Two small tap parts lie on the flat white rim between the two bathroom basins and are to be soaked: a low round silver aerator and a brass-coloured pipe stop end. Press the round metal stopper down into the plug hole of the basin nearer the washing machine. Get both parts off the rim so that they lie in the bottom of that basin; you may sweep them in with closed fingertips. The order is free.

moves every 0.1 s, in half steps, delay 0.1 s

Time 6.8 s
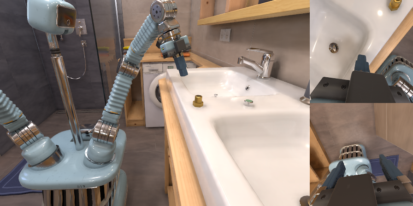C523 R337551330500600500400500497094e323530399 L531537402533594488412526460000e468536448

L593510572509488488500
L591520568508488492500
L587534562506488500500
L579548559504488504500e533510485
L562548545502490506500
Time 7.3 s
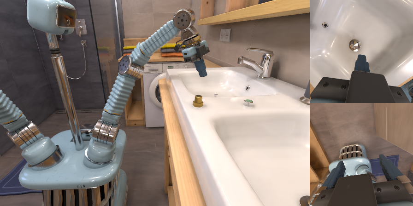C523 R337551330500600500400500497094e323530399 L552542418538592498418533454000e472536444

L543542534500494506500
L523522515500496504500
hold
hold
hold
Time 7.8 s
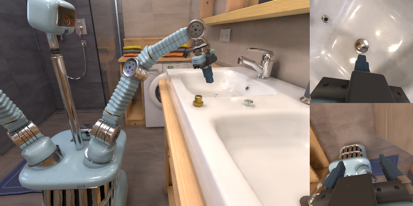C523 R337551330500600500400500497094e323530399 L562551425534594500419529449000e477539443

hold
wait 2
L496492502
L496492504
hold
hold
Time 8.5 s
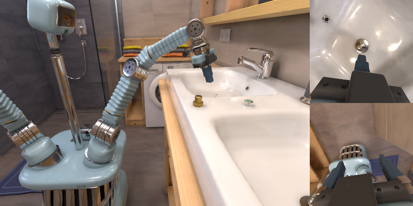C523 R337551330500600500400500497094e323530399 L562550425534594501419530449000e477539442

hold
L512518501
L528540501
L536552502
L532552501
L520544501
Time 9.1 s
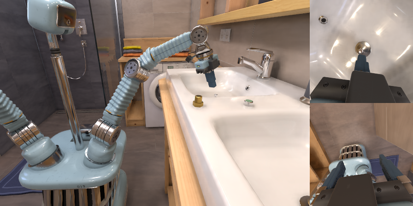C523 R337551330500600500400500497094e323530399 L566557425534594501419529449000e479540444

L508534502
L502526502
L500524502
L500514502
L498508502
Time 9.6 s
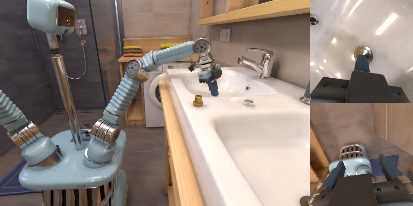C523 R337551330500600500400500497094e323530399 L569567425534594501419530449000e479541447

hold
hold
L496480498496500500500
L492450490494498500500
L483422473490494496500
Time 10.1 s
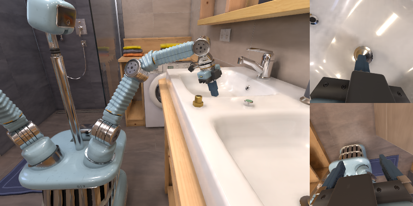C523 R337551330500600500400500497094e323530399 L569566425535594500419530449000e478541448

L472412455486490493500
L466412443482490491500
L461418438482490491500
L459430430482488493500
L455440422482488493500
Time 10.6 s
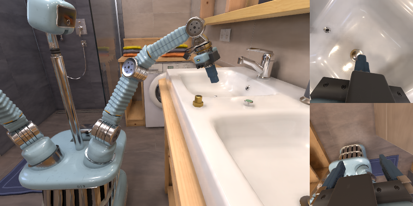C523 R337551330500600500400500497094e323530399 L563546413541591491425527440000e476538439

L450456416482488495500
L450470414482490499500
L448484410482490501500
L446492406484492503500
L446496408484492503500
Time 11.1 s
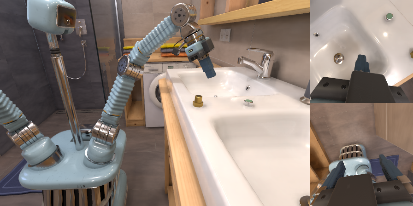C523 R337551330500600500400500497094e323530399 L551536391545587481433519429000e472535436

L446496406484492503500
L446498408484490503500
L446498408484490501500
L446498406484492501500
L448496410484492503500
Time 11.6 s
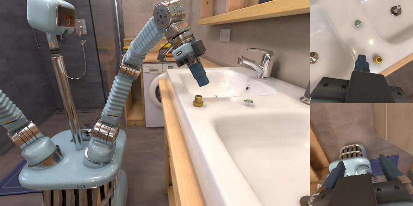C523 R337551330500600500400500497094e323530399 L538536367546585474439508421000e470533432

L457496426488494503500
L468496445490494502500
L481498471
hold
hold
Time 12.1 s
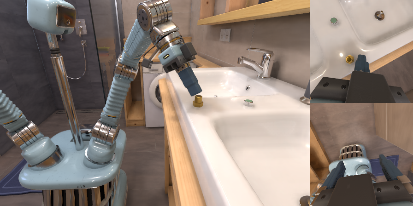C523 R337551330500600500400500497094e323530399 L528536350546583469444500417000e469532426

hold
hold
L500518500
L500538502
L507542512
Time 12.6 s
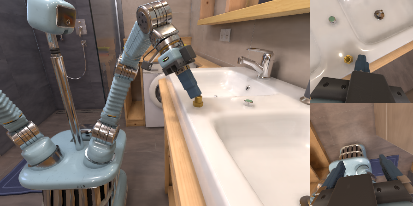C523 R337551330500600500400500497094e323530399 L528539349546583469444500417000e469532427

L515532525e512508540
L526516539
L530504549
L534498555
L534496555
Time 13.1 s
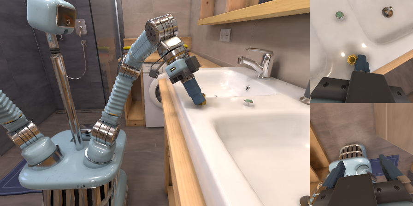C523 R337551330500600500400500497094e323530399 L534545357546583468444500417000e471534436

L534496555
L534496555
L534496555
L534494553
L530486549498498498500
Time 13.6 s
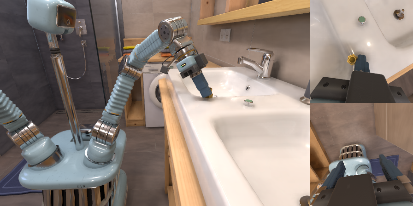C523 R337551330500600500400500497094e323530399 L543545371546583468444500417000e472536442

L528474537498496494500
L528466499496494492500
L532466459496492490500
L541480430496492490500
L549492418496492490500
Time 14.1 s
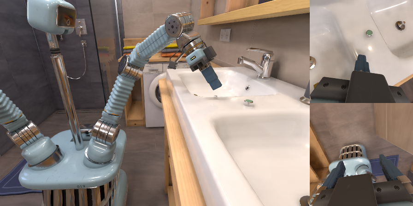C523 R337551330500600500400500497094e323530399 L552540371551580468447500415000e472535438

L552500414496494492500
L550500414494494492500
L543498428494494492500
L536498444496496492500
L521498469
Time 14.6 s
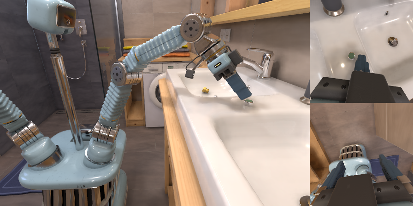C523 R337551330500600500400500497094e323530399 L564540350558575468452500412000e472535409

hold
L500494500
hold
hold
hold
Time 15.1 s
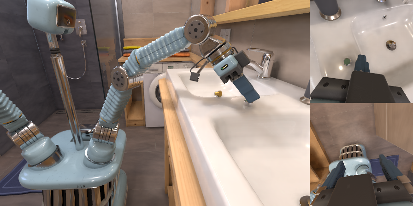C523 R337551330500600500400500497094e323530399 L566540347559574468452500412000e473537403

hold
L503514514
L509530528
L518524543
L524506555
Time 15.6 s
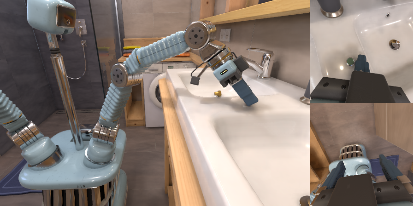C523 R337551330500600500400500497094e323530399 L567544350559574468452500412000e472535408

L529498561
L531496563
L531496563
L531496563
L531496561
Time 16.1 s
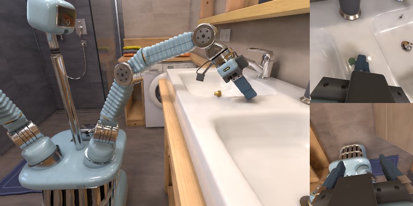C523 R337551330500600500400500497094e323530399 L575545364559574468452500412000e474535413

L529494561
L523484559500498502500
L508472556502496504540
L478454541502494506540
L445440530504492508540
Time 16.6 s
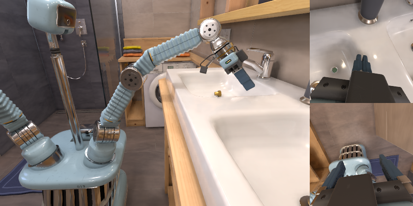C523 R337551330500600500400500497094e323530399 L581543379558575469453499412005e479538412

L415440518505488512540
L396450508505486514540
L386460505505486514540
L384464507507488514532
L384464507507488514500
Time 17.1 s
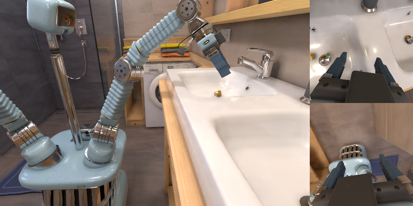C523 R337551330500600500400500497094e323530399 L557529383553582478463499407084e473534419

L388464505507486514500
L402468504505488514500
L424476503505490512500
L456486502
hold
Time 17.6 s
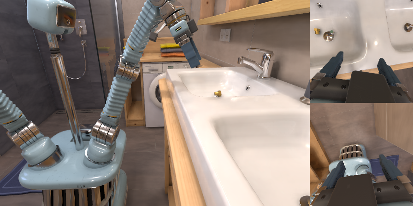C523 R337551330500600500400500497094e323530399 L534522384546588487472500404094e470533425

hold
L498498502
hold
hold
hold
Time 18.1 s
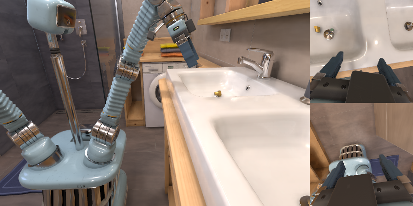C523 R337551330500600500400500497094e323530399 L533522384545588487473500404094e470533424

hold
hold
hold
hold
hold
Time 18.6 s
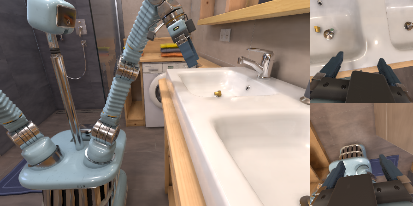C523 R337551330500600500400500497094e323530399 L533522384545588487473500404094e470533424

done
